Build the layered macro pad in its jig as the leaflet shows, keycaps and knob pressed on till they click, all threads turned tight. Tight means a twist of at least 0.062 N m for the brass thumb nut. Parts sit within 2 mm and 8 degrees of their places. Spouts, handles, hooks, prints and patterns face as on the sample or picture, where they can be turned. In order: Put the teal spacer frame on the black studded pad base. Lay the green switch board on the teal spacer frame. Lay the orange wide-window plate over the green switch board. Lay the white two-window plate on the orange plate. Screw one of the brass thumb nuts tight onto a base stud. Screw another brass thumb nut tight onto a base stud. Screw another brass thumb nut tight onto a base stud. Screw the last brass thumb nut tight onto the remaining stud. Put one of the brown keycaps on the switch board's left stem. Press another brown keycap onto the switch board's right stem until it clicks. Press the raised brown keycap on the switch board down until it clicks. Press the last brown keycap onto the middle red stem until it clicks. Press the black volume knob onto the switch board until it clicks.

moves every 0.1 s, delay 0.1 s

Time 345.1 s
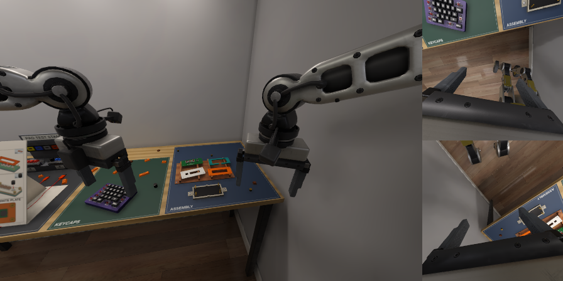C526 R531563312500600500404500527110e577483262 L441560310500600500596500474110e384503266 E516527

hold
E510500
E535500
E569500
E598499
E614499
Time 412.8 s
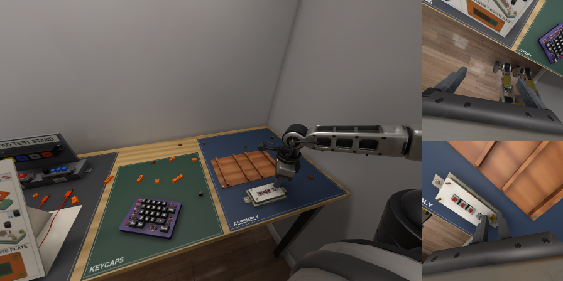C535 R562612337501600500513500599019e613532292 L400557247500600500588500548110e389499175 E471536

R500500500500441500500
R500500500500441501500
R500500500500441501500
R500500501500441500500
R500500500500441500500e500504500 Le499500500
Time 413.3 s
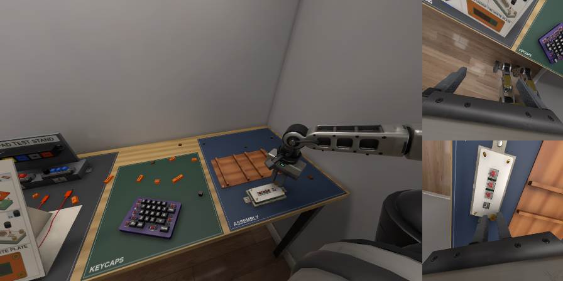C535 R562612337500600500417500556019e613532292 L400557247500600500588500548110e389499175 E471536

R500500500500441500500
R500500501500440500500
R500501499499451500500
R500500500500466500487
R500500500500482500500
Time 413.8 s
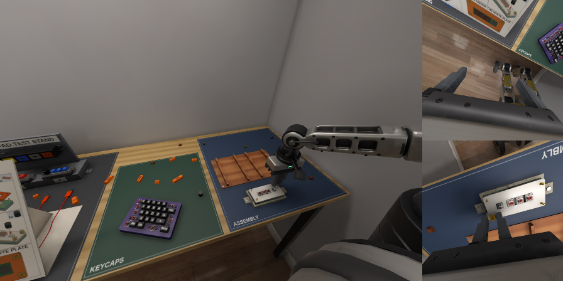C535 R562612337500600500405500469011e613533292 L400557247500600500588500548110e389500175 E471536

R500500500500494500500
hold
R500500500500502500500
R500500500500512500500
R500500500500525500500
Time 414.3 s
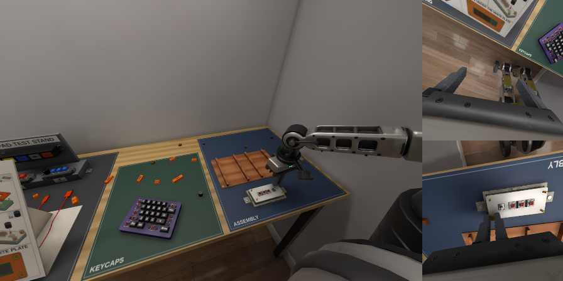C535 R562612337500600500405500470011e613533292 L400557247500600500588500548110e389500175 E471536

R500500500500541500500
R500500500500553500500
R500500500500558500500
R500500500500559500500
R500500500500559499500
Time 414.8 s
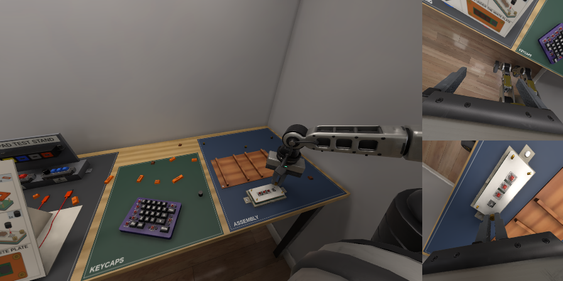C535 R562612337500600500420500560011e613533292 L400557247500600500588500548110e389500175 E471536

R500500500500559499500
R500500500500559500500
R500500500500559500500
R500500500500559500500
R500500500500559500500
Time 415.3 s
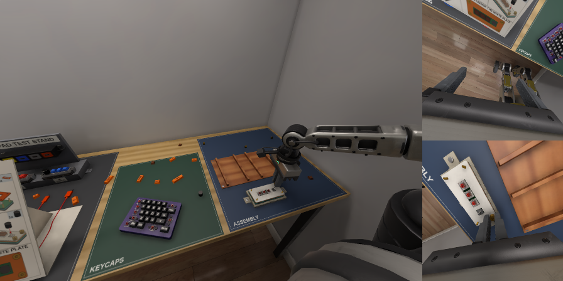C535 R562612337500600500517500598011e613533292 L400557247500600500588500548110e389500175 E471536

R500500500500559500500e501503499 Le500499500
R500500500500559500500
R500500500500559500500
R500500500500559499500
R500500500500559499500
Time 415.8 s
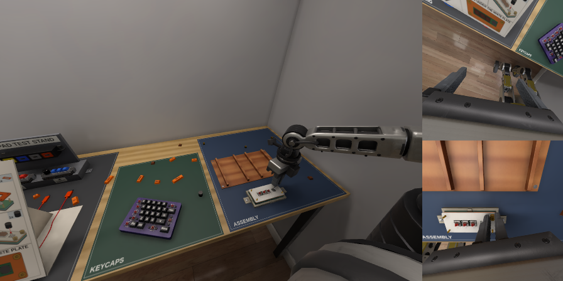C535 R562613337500600500596500529011e613533292 L400557247500600500588500548110e389500175 E471536

R500500500500559500500
R500500500500559500500
R500500500500559499500
R500500500500559499500
R500500500500559500500
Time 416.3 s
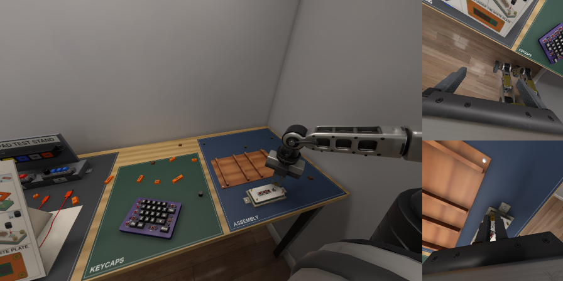C535 R562613337500600500569500427011e613533292 L400557247500600500588500548110e389500175 E471536

R500500500500559500500
R500500500500557499500
R500500500500547500500
R500500500500534500500
R500500500500518500500
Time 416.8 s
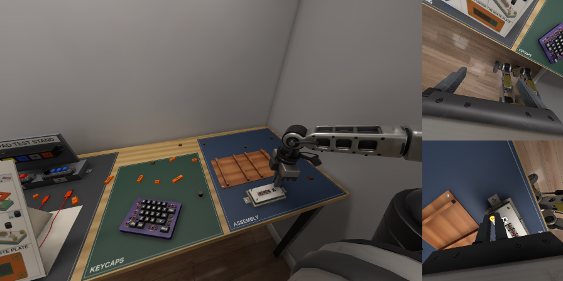C535 R562613337500600500484500401011e613533292 L400557247500600500588500548110e389500175 E471536

R500500500500506500500
hold
hold
R500500500500500500510
R500500500500500500508
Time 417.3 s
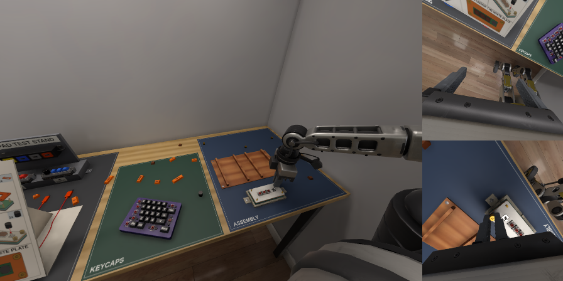C535 R562613337500600500479500402021e613533292 L400557247500600500588500548110e389500175 E471536

hold
hold
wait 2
R500500500500488500500
R500499500500473500500
R500499500500458500500
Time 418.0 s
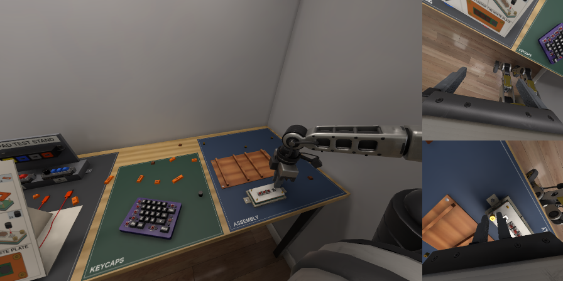C535 R562612337500600500498500400019e613533292 L400557247500600500588500548110e389500175 E471536

R500500500500448500500
R500501500500443500500
R500500500500441500500
R500500500500441500500
R500500500500441500500
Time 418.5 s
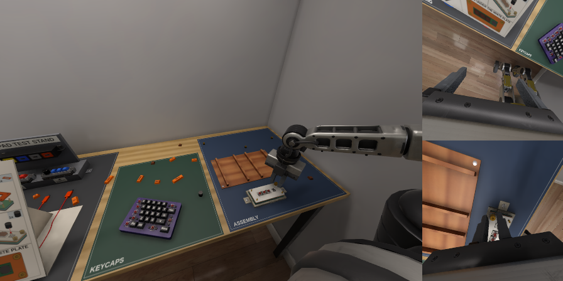C535 R562612337500600500585500448019e613532292 L400557247500600500588500548110e389500175 E471536

R500500500500441500500
R500500500500441500500
R500500500500441500500
R500500500500441500500
R500500500500441500500
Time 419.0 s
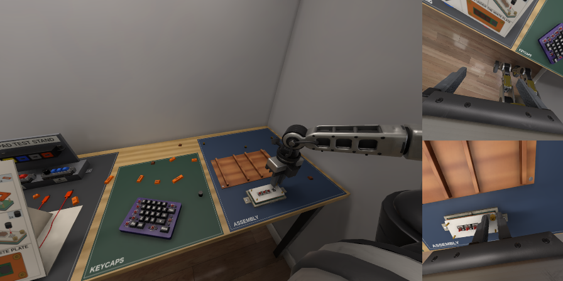C535 R562612337500600500585500553019e613532292 L400557247500600500588500548110e389500175 E471536

R500500500500441500500
R500500499500441500500
R500500500500441500500
R500500500500441500500
R500500500499441500500e500503499
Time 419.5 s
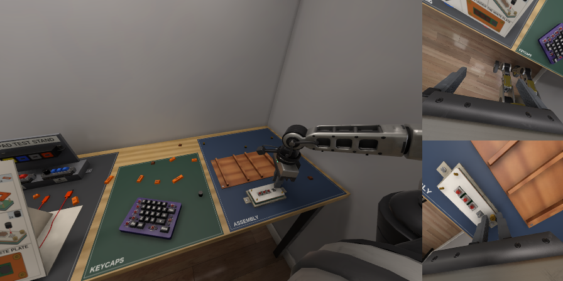C535 R562613337500600500491500600019e613532292 L400557247500600500588500548110e389500175 E471536

R500500500499441500500
R500500500500441500500
R500500500500441500500
R500500500500440500500
R500500500500440500500
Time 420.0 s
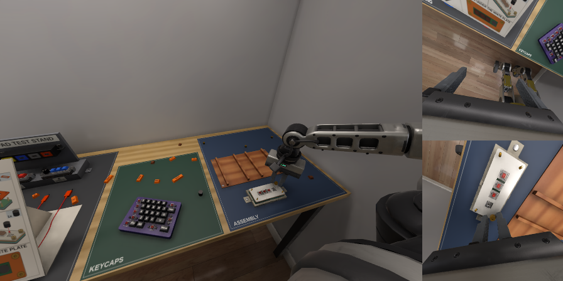C535 R562611337500600500407500537019e613531292 L400556247500600500588500548110e389499175 E471536

R500500500500443500500
R500500500500454500500
R500500500500466500488
R500500500500482500500
R500500500500494500500
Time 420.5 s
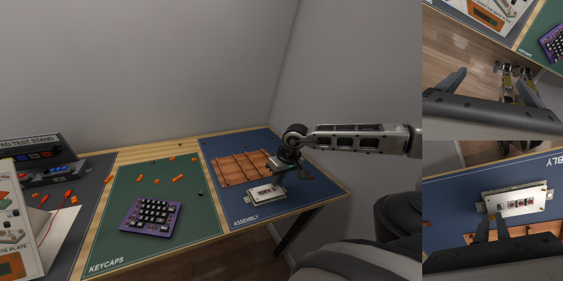C535 R562611337500600500407500464011e613531292 L400556247500600500588500548110e389499175 E471536

hold
R500500500500502500500
R500500500500513500500
R500500500500526500500
R500500500500541500500
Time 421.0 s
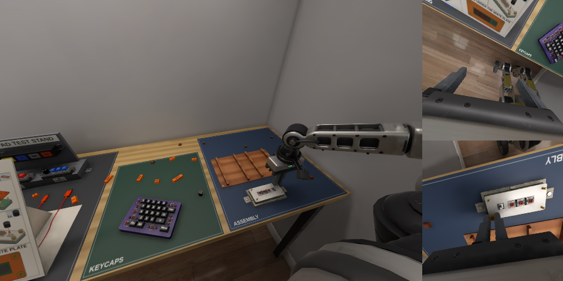C535 R562611337500600500402500482011e613531292 L400556247500600500588500548110e389499175 E471536

R500500500500552500500
R500500500500557500500
R500500500500559500500
R500500500500559500500
R500500500500559500500
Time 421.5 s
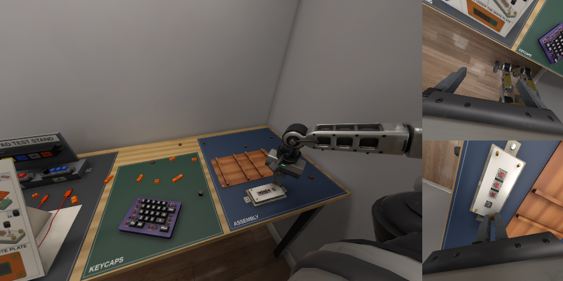C535 R562612337500600500435500576011e613531293 L400556247500600500588500548110e389499175 E471536

R500500500500559500500
R500500500500559500500
R500500500500559500500e501503499 Le499500500
R500500500500559500500
R500500501500561500500
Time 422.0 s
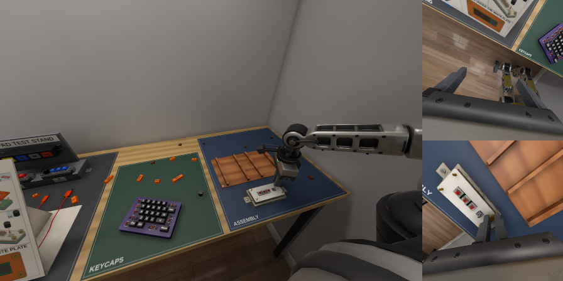C535 R562612337500600500538500593011e613532292 L400557247500600500588500548110e389500175 E471536

R500500500500560500500
R500500500500559500500
R500500500500559500500
R501500500500559499500
R500500500500559499500
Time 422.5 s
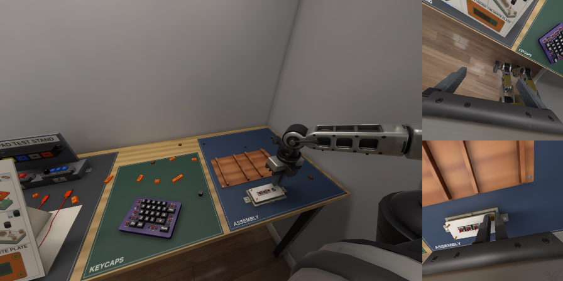C535 R562612337500600500600500507011e613532292 L400557247500600500588500548110e389500175 E471536

R500500500500559500500
R500500500500559500500
R500500500500559500500
R500500500500559500500
R500500500500559500500
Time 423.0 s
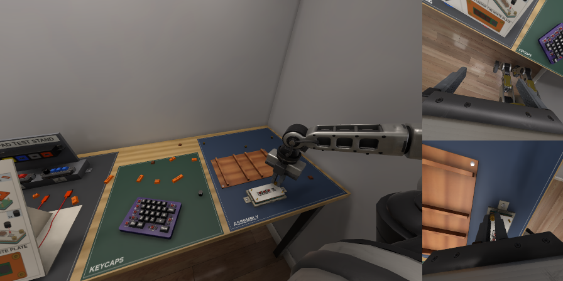C535 R562612337500600500551500414011e613531292 L400557247500600500588500548110e389500175 E471536

R500500500500557500500
R500500500500547500500
R500500500500534500500
R500500500500518500500
R500500500500506500500
